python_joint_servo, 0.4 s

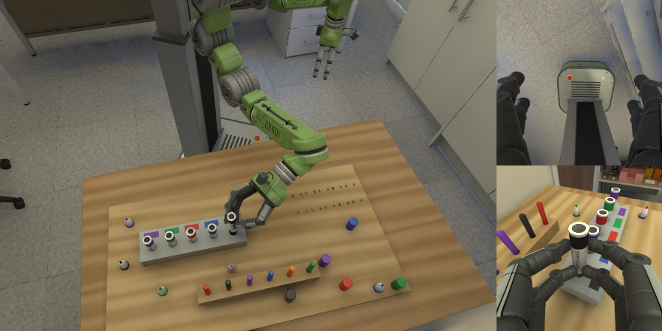R joints 40 -15 60 59 79 115 -53, 257 -635 106, -54 -71 -46, -80 60 1, 16, tips 19 -16 146, 18 16 146, -18 10 144, -18 -10 144. L joints -24 -41 91 65 114 155 -132, 384 59 79, 0 0 -100, 0 -100 0, 126, tips 18 74 147, 18 -74 147, -18 -74 147, -18 74 147. Torso joints 653. Base. Camera 354 -933 831, -13 53 -84, 96 26 2
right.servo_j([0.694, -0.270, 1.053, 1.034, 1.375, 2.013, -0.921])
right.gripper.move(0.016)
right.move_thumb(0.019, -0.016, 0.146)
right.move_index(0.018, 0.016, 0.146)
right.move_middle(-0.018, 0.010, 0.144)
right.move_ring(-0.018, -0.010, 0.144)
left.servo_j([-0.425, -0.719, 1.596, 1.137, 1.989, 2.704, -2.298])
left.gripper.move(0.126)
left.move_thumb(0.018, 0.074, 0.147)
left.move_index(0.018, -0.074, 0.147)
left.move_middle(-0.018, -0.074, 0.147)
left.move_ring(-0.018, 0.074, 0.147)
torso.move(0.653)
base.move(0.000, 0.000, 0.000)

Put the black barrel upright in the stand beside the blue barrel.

right.servo_j([0.690, -0.262, 1.017, 1.023, 1.378, 1.988, -0.870])
right.gripper.move(0.001)
right.move_thumb(0.019, -0.011, 0.144)
right.move_index(0.018, 0.010, 0.144)
